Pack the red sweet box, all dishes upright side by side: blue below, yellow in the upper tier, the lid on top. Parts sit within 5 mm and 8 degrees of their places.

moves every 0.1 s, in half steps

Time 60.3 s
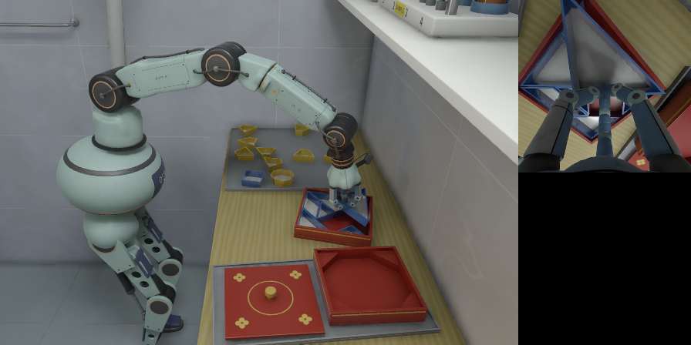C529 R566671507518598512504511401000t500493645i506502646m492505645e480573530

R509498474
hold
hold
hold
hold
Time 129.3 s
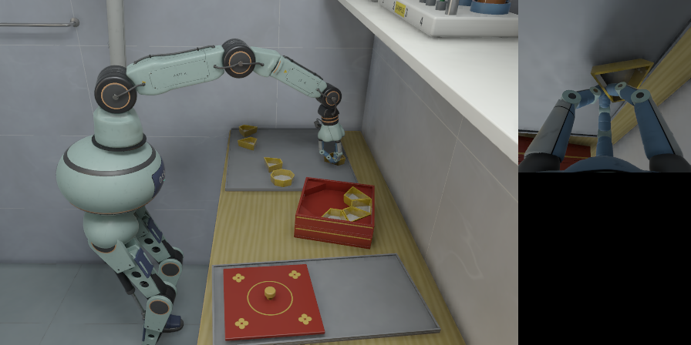C529 R572683600516599499599484495000t500495646i509506646m494503646e486583581

R500486500i473484479m526485478
R500464500
R498440498
R498422492502502500500
R494418470502510500500
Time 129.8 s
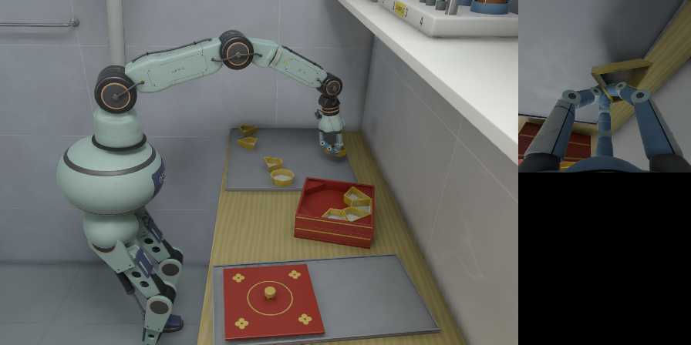C529 R572671599517599500598483494000t500495646i508506646m494503645e484575580

R487426441500520500500
R480450413500530500500
R476478389500538500500
R476496375502544500500
R475502373502544500500
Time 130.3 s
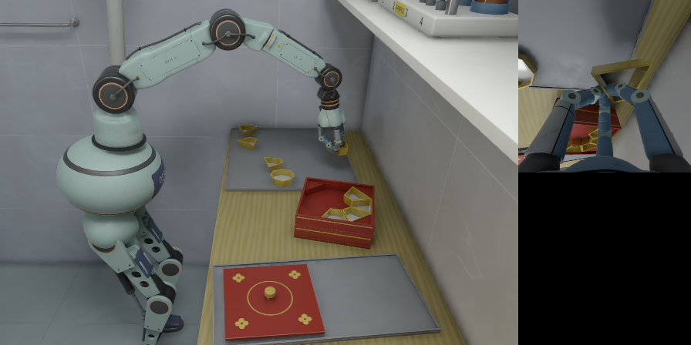C529 R567660574517599496592483466000t500495646i508506646m494503645e479559569

R473502373500544498500
R473502373500544498500
R474502375500542500500
R476502381500540500500
R481502403500534498500
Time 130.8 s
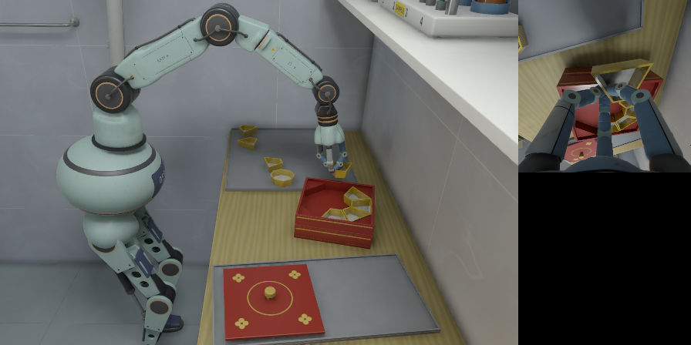C529 R560661540515598490571482432000t500495646i508506646m494503645e476553553

R487500433500524498500
R492498460500514500500
R497500486
R500500498
R500500502498500500500
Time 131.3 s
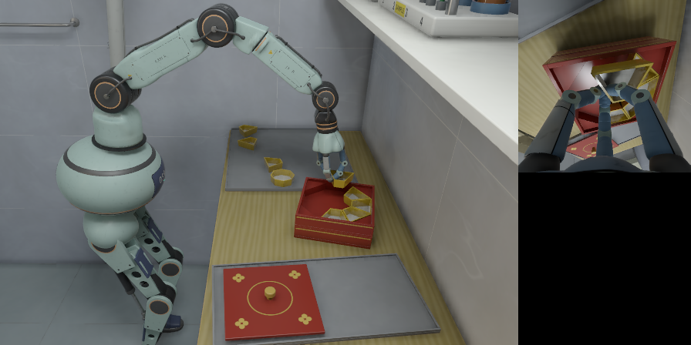C529 R558661530514598489562482424000t500495646i508506646m494503645e476553549

hold
R500500500
R500506500500498500500
R498518500498496502500
R498526500498496502500
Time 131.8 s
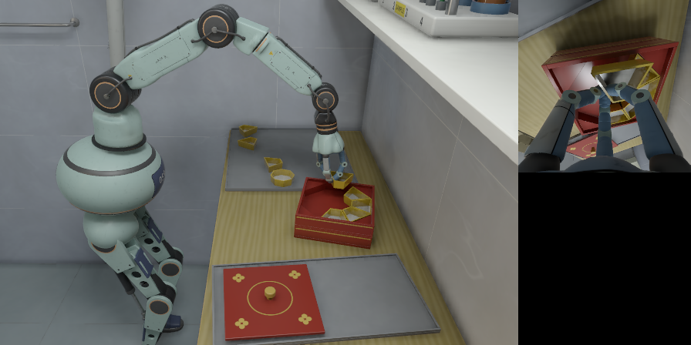C529 R557663530514598488563482425000t500495646i508506646m494503645e476554549

R500530500
R500528498
R500528500
R500528500
R500526500
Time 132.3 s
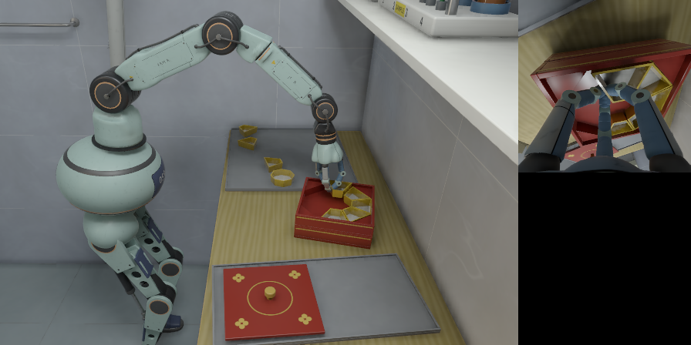C529 R557671530513598488564482425000t500495646i508506646m494503645e479558549

R500518500
R500510500
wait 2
Rt500511494i486491491m514492491
Rt500499500i499500500m501500500
Rt500498500i502501500m498501500
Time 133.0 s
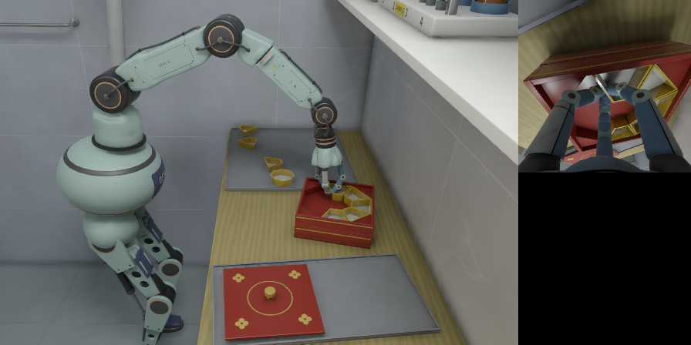C529 R557673530513598488564482425002t500493646i510507647m493504646e479559549

Rt500496500i503502500m497502500
Rt500492500i506503500m494504500
Rt500492500i507503500m494504500
Ri504501500
Ri500499500
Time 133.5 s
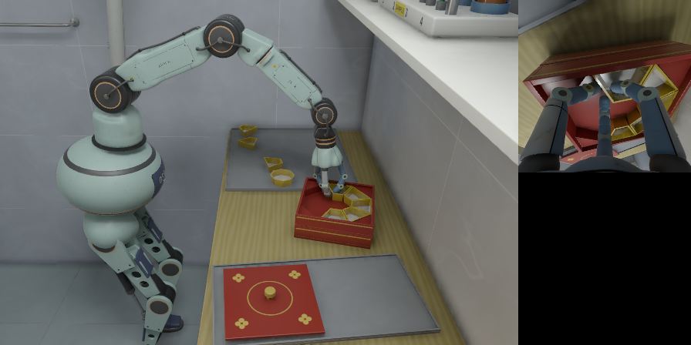C529 R557673530513598488564482425017t500484646i516509646m487508646e479559549

R500488500
R500466500
R493446510500498500500
R482436531500494502500
R469448560502488506500
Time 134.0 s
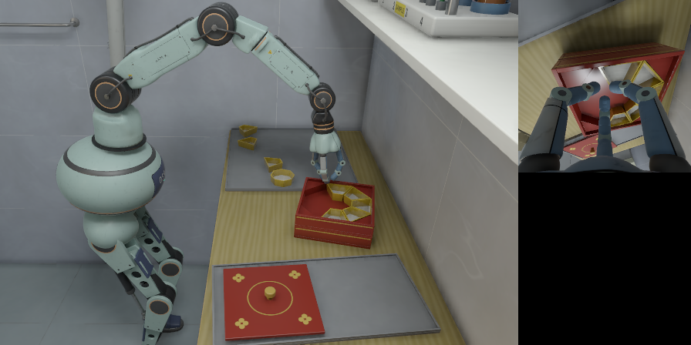C529 R555661535513598488567482428017t500484646i515508646m486508646e475552551

R454474586502482508500
R447496603502480508500
R443502607504480508500
R442504609505480510500
R443504607505480510500
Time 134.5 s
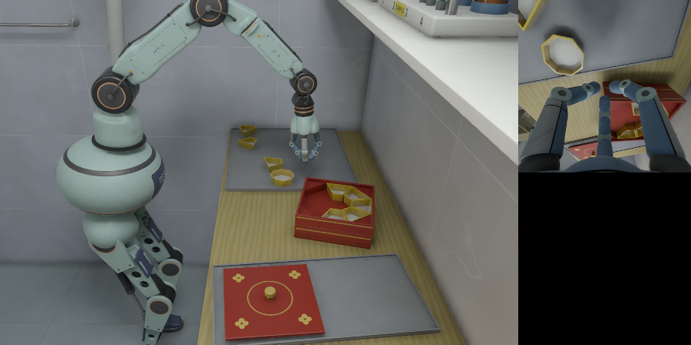C529 R540660563508599493580490441017t500484646i515508646m486508646e469542563

R445506607507480510500
R444506611507478510500
R444504609504478508500
R442504609504480508500
R442506609505480510500
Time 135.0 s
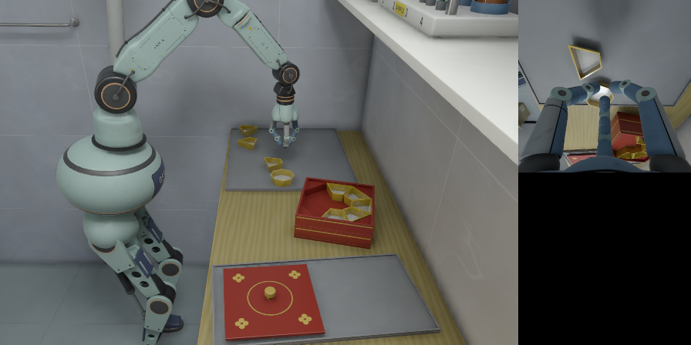C529 R526661590502600497590497456017t500484646i515508646m486508646e463538575

R444506609505480510500
R445504607507480510500
R444504609507478510500
R445510603504480508500
R451518595504484506500
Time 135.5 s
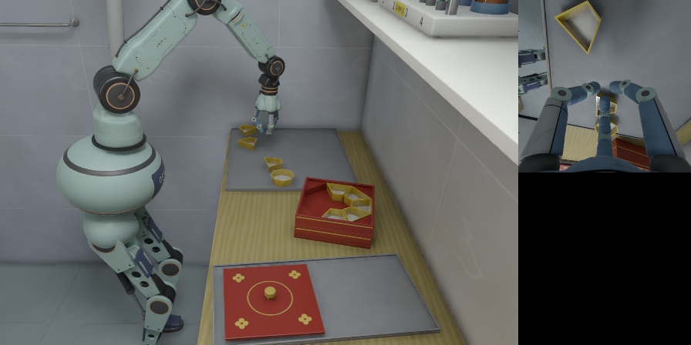C529 R509664622494600500597506476017t500484646i515508646m486508646e459539589

R458530580504488506500
R465540568
R472544549502498502500
R480538535
R489524521
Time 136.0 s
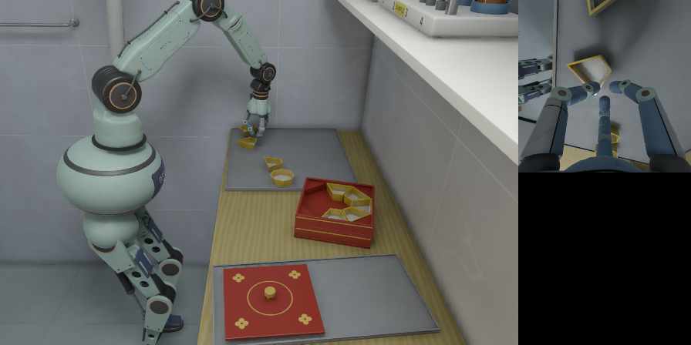C529 R501673637491600501598509480017t500484646i515508646m486508646e460545599

R496512508
hold
hold
R502510500500498500500t500497500i502501500m497501500
R504524502
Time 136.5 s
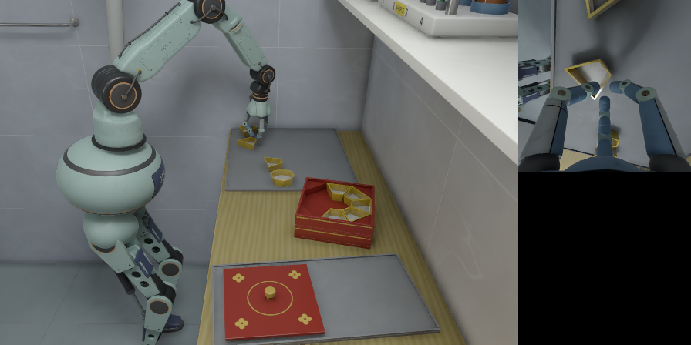C529 R501675637491600502598509481018t500483646i515508646m486508646e460547601

R504528502500498500500
R502526500
R500522500
R500520500
R500510500
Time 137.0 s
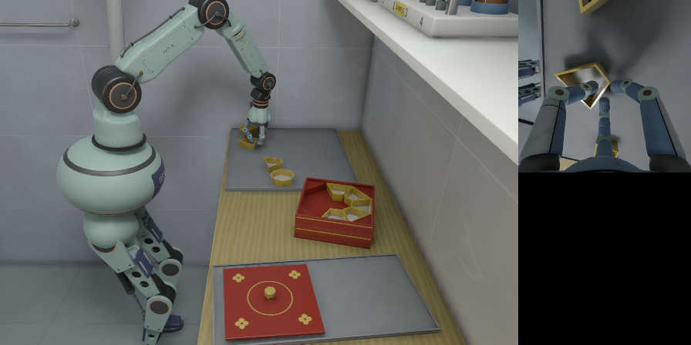C529 R501682637491600502598509481022t500481646i517509646m483509646e463551602

hold
hold
Rt500504500i496498500m503499500
hold
Rt500504500i496498500
Rt500504500i496498500m503498500
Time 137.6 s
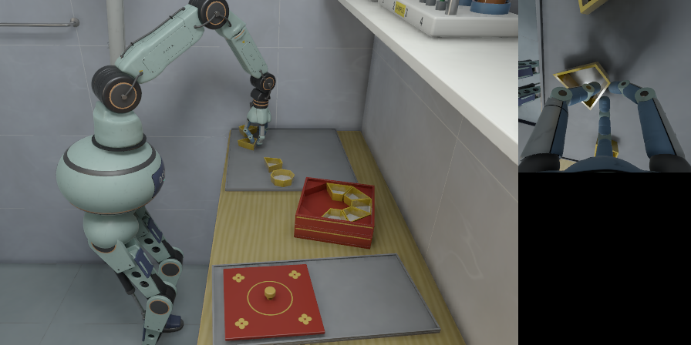C529 R501682637491600502598509481015t500485646i513507647m486508646e463551602

Rt500504500i496498500m503498500
Rt500504500i496498500m503498500
Rt500504500i496497500m503498500
Rt500501500i495497500m503498500
Rt500499500m504498500
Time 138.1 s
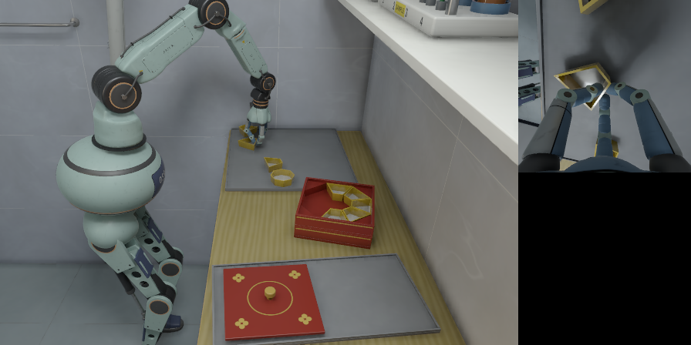C529 R501682637491600502598509481006t500489647i509505647m490506646e463551602

Ri499499499m504498500
Rm504498500
Rm504497500
Rt500502499i498498499m501499499
Rt500510495i487492492m511493492
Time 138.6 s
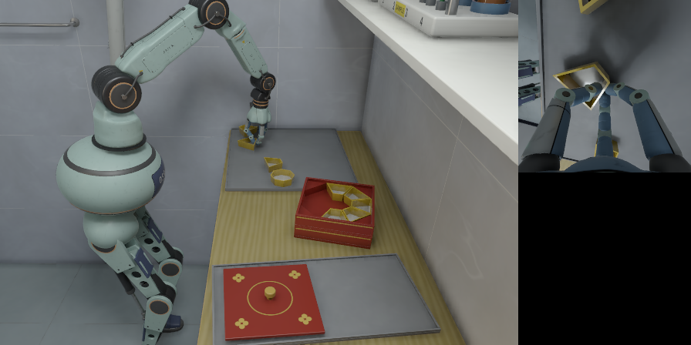C529 R501682637491600502598509481004t500487647i508504647m493504647e463551602

Rt500518490i477487484m521488484
Rt500523486i472484477m526485477
R500488500
R500466500
R502442498
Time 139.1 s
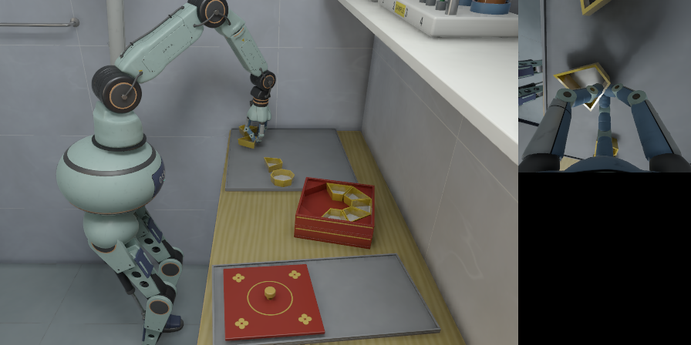C529 R501680637491600502598509481000t500490646i505503646m495503645e462549602

R502424492500502500500
R509420474500512502500
R519430447500526502500
R534450420500540502500
R543476398500552502500
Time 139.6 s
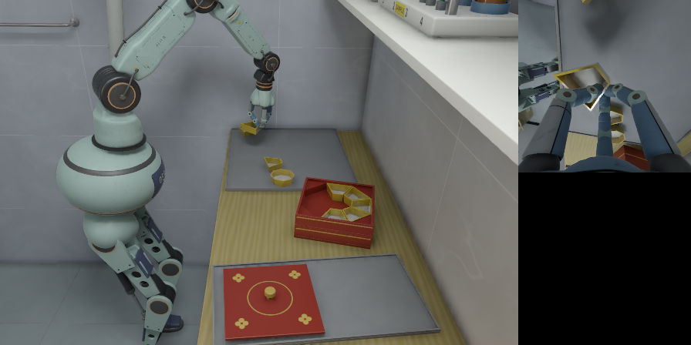C529 R505660627492600504593509464000t500490646i505503646m495503645e457537591

R548496385500558500500
R548502381500560500500
R548502381500558500500
R550500381500560500500
R550500381500560500500
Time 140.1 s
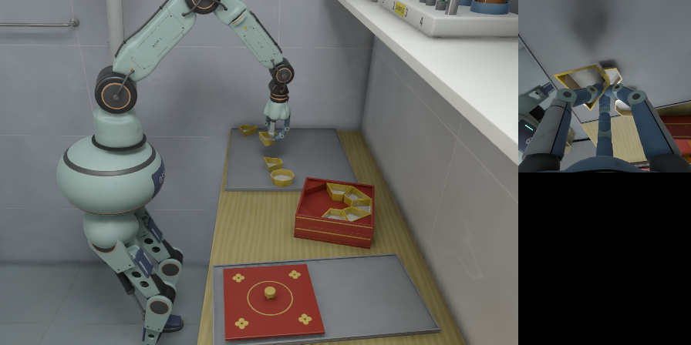C529 R519660595495599509559510420000t500490646i505503646m495503645e462536574

R548500383500558500500
R548500383500558500500
R546502381500558500500
R548502383500558500500
R548500381500560500500
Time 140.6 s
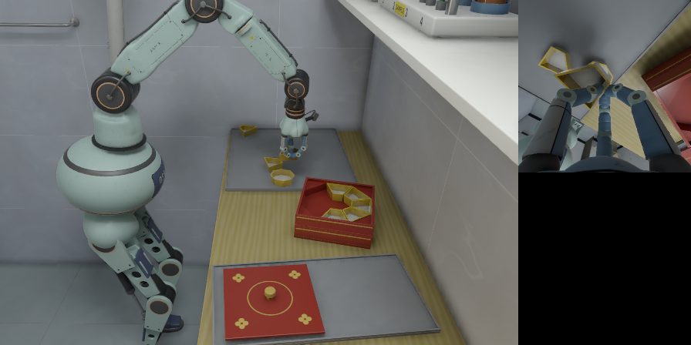C529 R532660563500599511508511401000t500490646i505503646m495503645e467540558

R548500383500560500500
R548500383500560500500
R544502390500556500500
R543502396500552500500
R536500414500542500500
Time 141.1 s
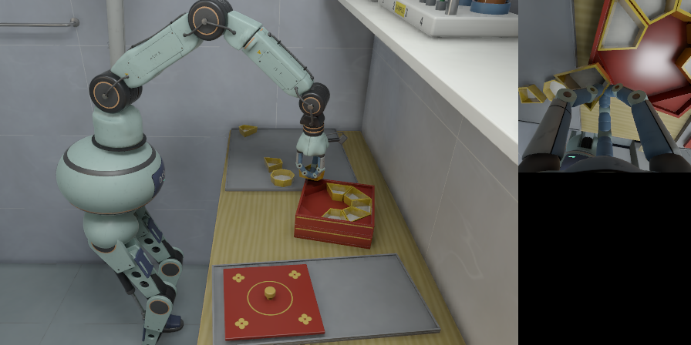C529 R544661532505599511456512411000t500490646i505503646m495503645e472548543

R525500441500530498500
R512498469500516498500
R503500490
R502500498498502500500
hold
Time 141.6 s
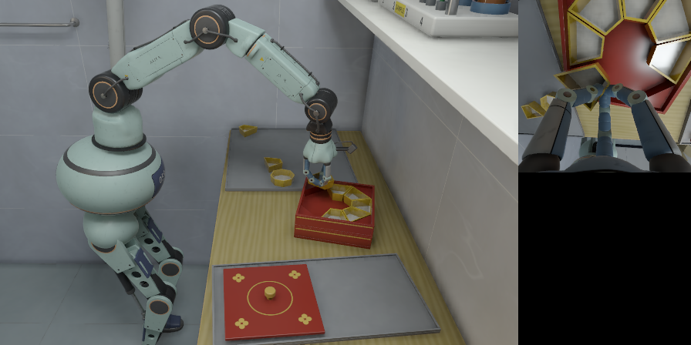C529 R548661523507599510443512419000t500490646i505503646m495503645e473552539

hold
hold
R496510500
R492522498500500502500
R494528498
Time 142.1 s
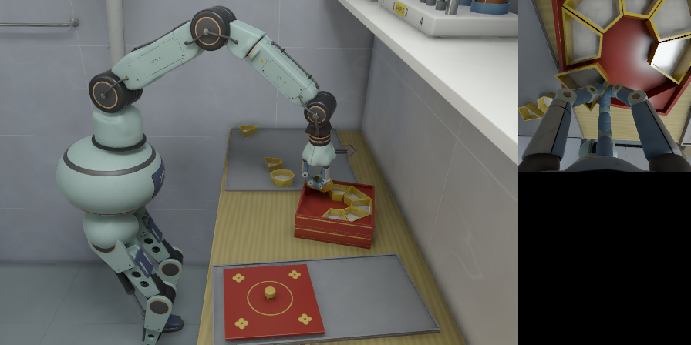C529 R547664523506599510442511419000t500490646i505503646m495503645e473553539

R500530500
R500530500
R500528500
R500526500
R500524500
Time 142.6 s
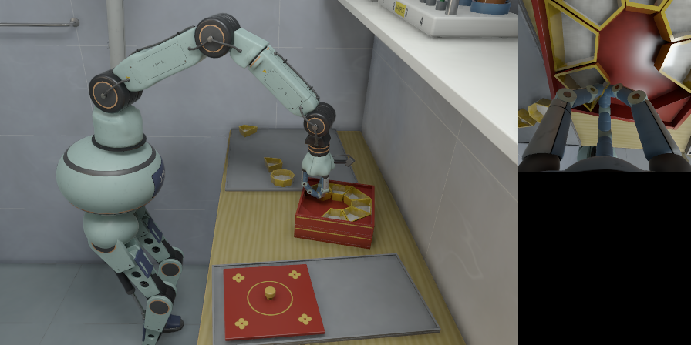C529 R547672523506599510442511419000t500490646i505503646m495503645e476557538

R500514500
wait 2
Rt500511494i486492490m514492491
Rt500501500i499500500m501500500
Rt500498500i502501500m498501500
Rt500496500i503502500m497502500
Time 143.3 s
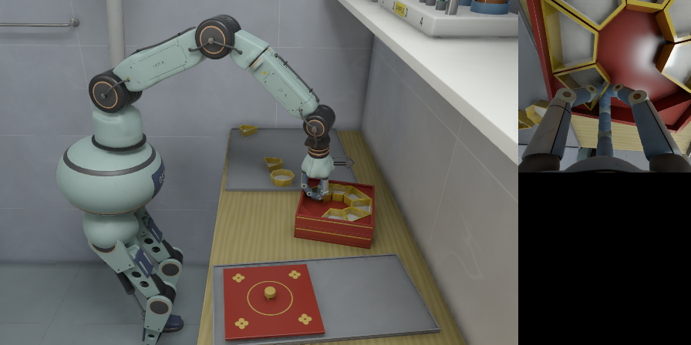C529 R547673523506599510442511419002t500488646i506504646m493504646e476558538

Rt500494500i507503500m494503500
Rt500494500i507503500m494503500
Rt500498500
Rm496502501
R500488500m496502501
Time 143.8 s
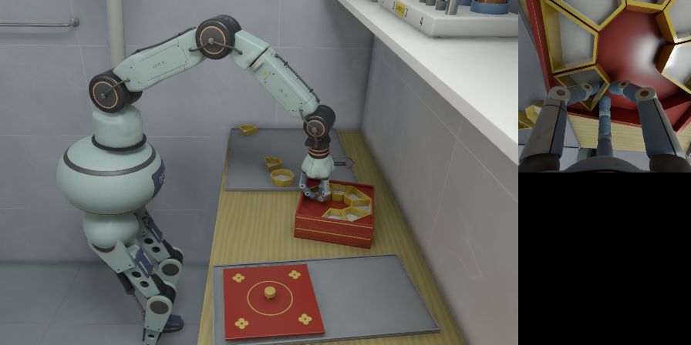C529 R547673523506599510442511419015t500483646i514508646m489507645e476558538

R498466500i501501501m495502502
R493446514500492500500
R484438539498476500500m499500500
R474452569498456500500m501500500
R461478598498438500500
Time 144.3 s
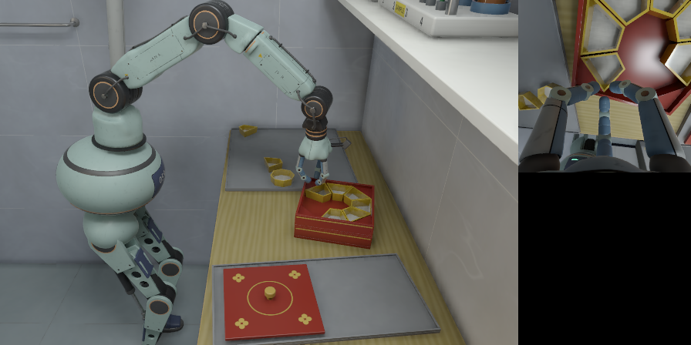C529 R545661529505599509453511412018t500483646i515509647m485508647e471548543

R454500615498428500500
R452508619500426500500
R452508619500426500500
R454508617498428500500
R454514613498432500500
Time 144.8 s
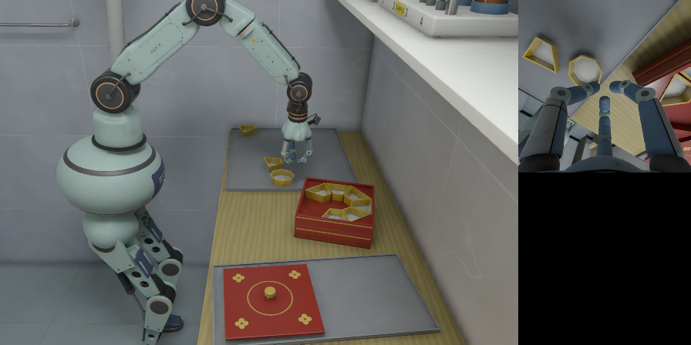C529 R531662563498600508525509404018t500483646i515509647m486509647e467540559

R459520602500442500500
R465530590500458500500
R470542574500474502500
R477546557502486502500
R484540541
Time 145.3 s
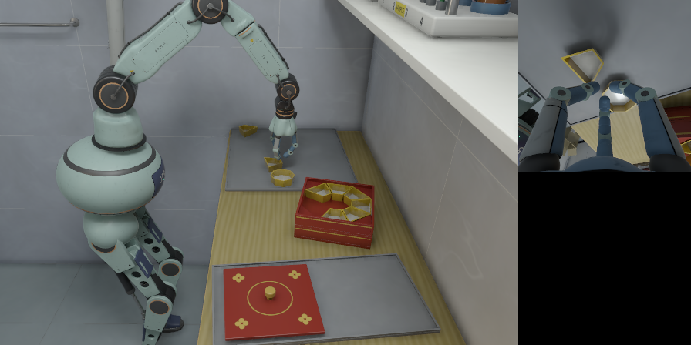C529 R522671585495600507557508418018t500483646i515509647m486509647e468542571

R491526522
R496510508
hold
hold
hold
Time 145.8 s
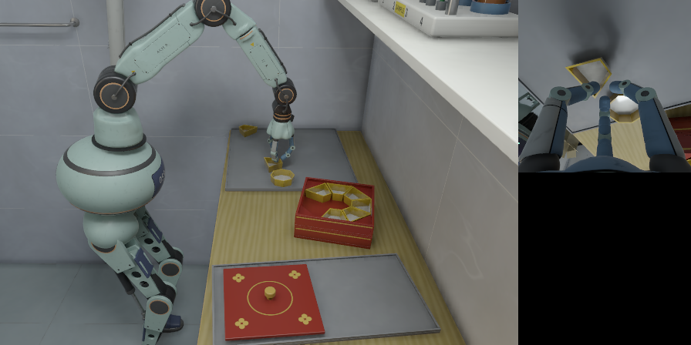C529 R520674589495600507557509418018t500483646i515509647m486509647e469544573

R504514500t500498501i502501500m498501500
R504526500
R504528500498500500500t500498500
R502526500
R500524500
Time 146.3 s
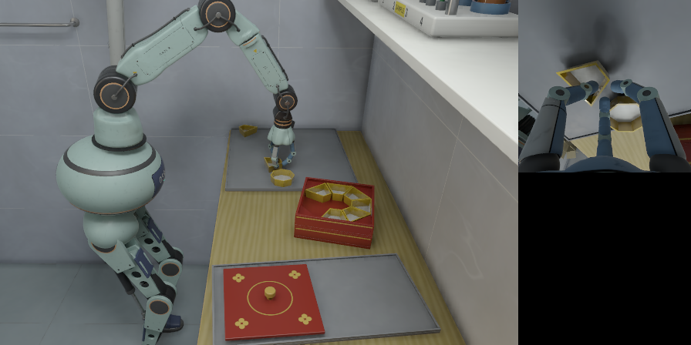C529 R521680589495600507557508418022t500481646i516510647m484510647e472548573

R500518500
R500510500
R500504500
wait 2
Rt500505500i495497500m505497500
hold
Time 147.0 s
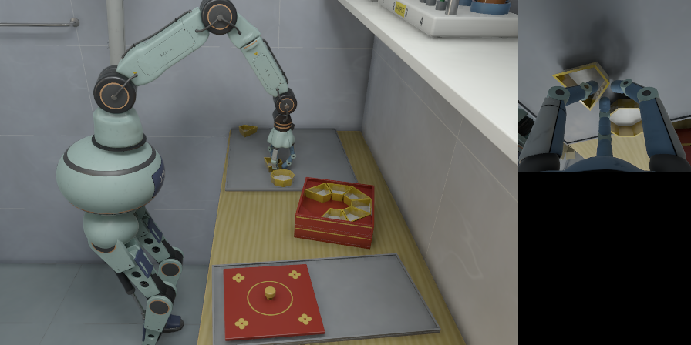C529 R521682588495600507557508418022t500481646i516510647m484510647e473549574

Rt500505500i495497499
Rt500505500i494497499m505497499
Rt500505500i495497500m505497500
Rt500505500
Rt500499500i496497500m504497500
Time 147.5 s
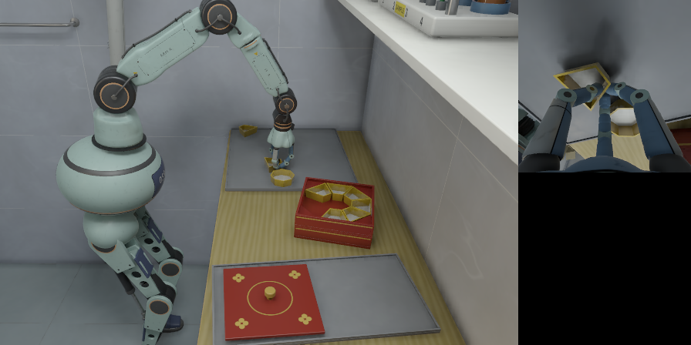C529 R521682588495600507557508418005t500489647i509505647m491505647e473549574

Rt500501499i498498499m502499499
Rt500510494i488493492m512493492
Rt500520489i479488484m521488484
Rt500525485i474484477m526484478
Rt500523486m526484478
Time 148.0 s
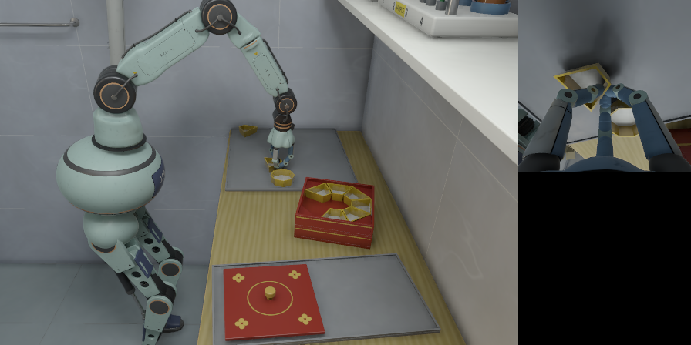C529 R521682588495600507557508418000t500491646i505504646m495504646e473549574

R500488500t500521487i474484478
R500466500
R500444498
R500426494t500521486i475484478
R507420476500504500500
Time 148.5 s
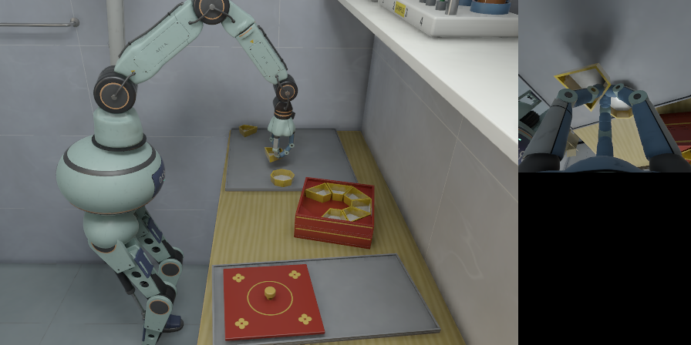C529 R521669587496600507557508418000t500491646i505504645m495504645e468542572

R515428449502508500500
R526448419502514502500
R533476396502518502500
R536494384500518502500
R536500382500520500500
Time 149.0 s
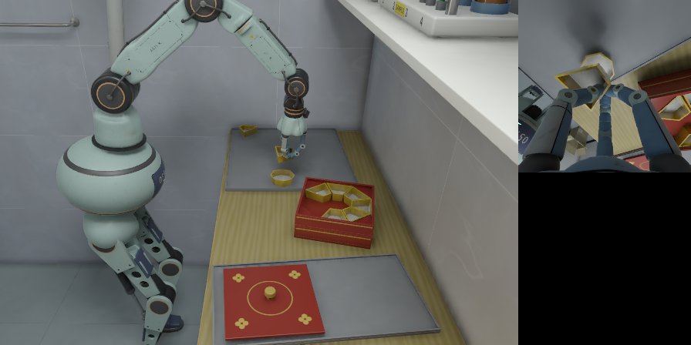C529 R529660562496600509544510411000t500491646i505504645m495504645e466539560

R538500382500520500500
R538502380500520500500
R538502380500520500500
R536502380500520500500
R534502384500518500500
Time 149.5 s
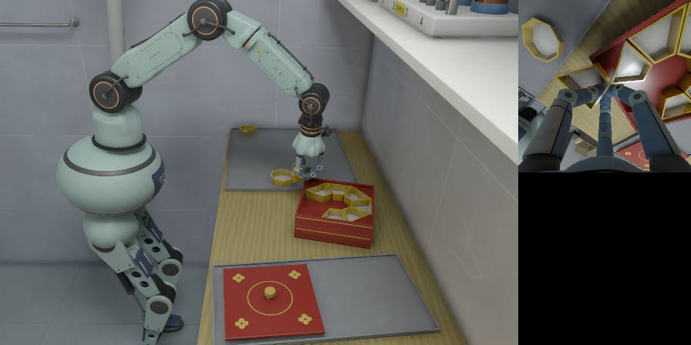C529 R539660530497599511527511404000t500491646i505504645m495504645e471547544

R534500390500518500500
R529500408500516500500
R519500437500510500500
R510500465500506500500
R505500488
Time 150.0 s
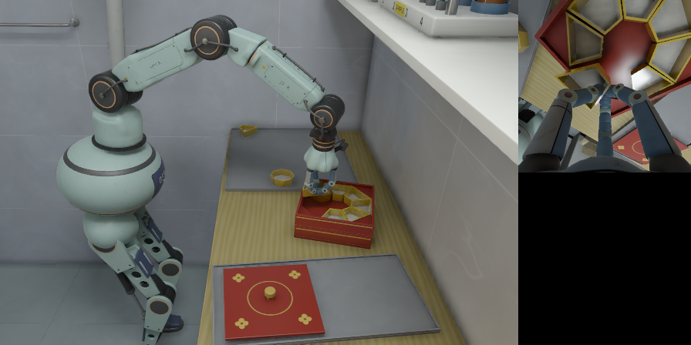C529 R545661511498599512516512402000t500491646i505504645m495504645e474557533

hold
hold
hold
R498512500496500502500
R498524502494500504500
R498530502
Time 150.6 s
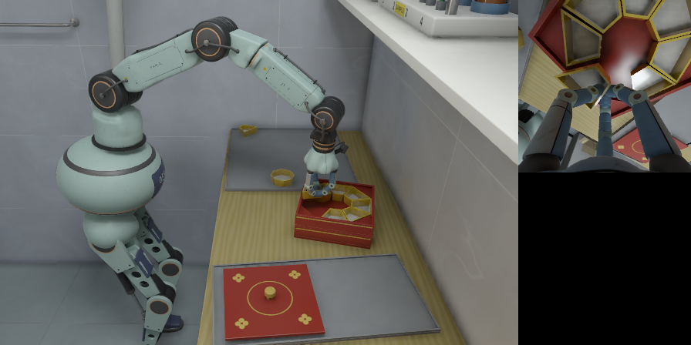C529 R545663511496599509516510402000t500491646i505504645m495504645e475559533

R500530500
R500530500
R500528500
R500526500
R500524500
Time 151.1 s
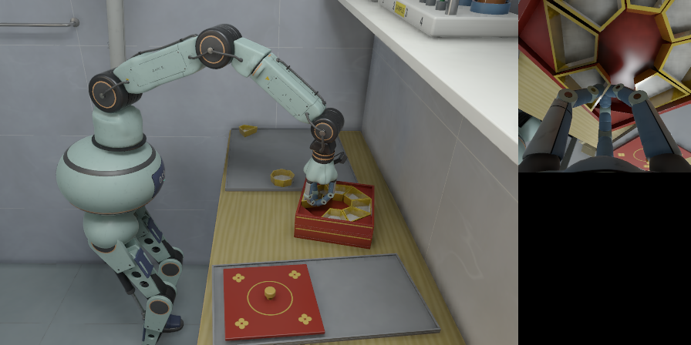C529 R544671511496600509516510402000t500491646i505504645m495504645e477563532

R500514500
hold
R500500500
hold
Rt500516491i480488485m520488485
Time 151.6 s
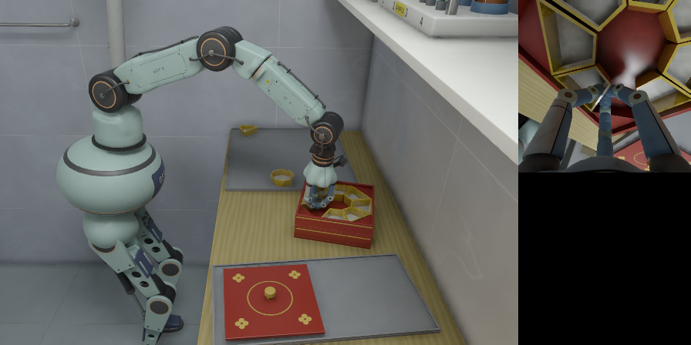C529 R544673511496600509516510402000t500491645i505504645m495504645e478564532

Rt500506497i493495496m507495496
Rt500499500i501500500m499500500
Rt500497500i503501500m497501500
Rt500496499i504502499m496502499
Rt500494500i506503500m494503500
Rt500494501i506503501m494503501
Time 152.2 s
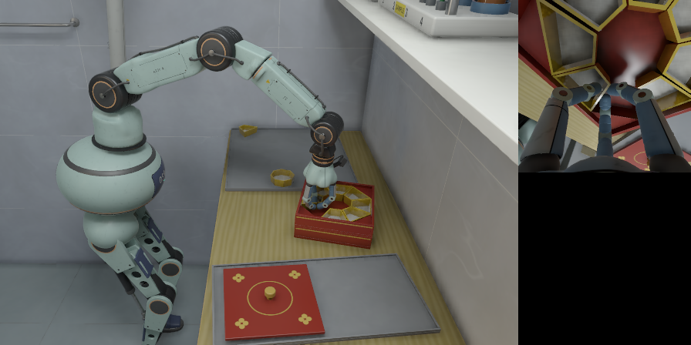C529 R544673511496600509516510402011t500485646i511507646m490507646e478564532

Rt500497501m495502501
R500496500
R500476500t500501500
R498452506500496500500i501500500
R488438531500478500500
